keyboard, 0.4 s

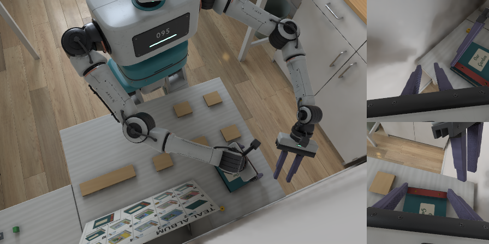R 288 976 293, 48 84 25, 47 0 -88, 115. L 400 964 232, -16 77 -62, -97 0 25, 36. Base. Camera 1024, 3 90 43, 100 -3 0

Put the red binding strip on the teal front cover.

R> f8 x9
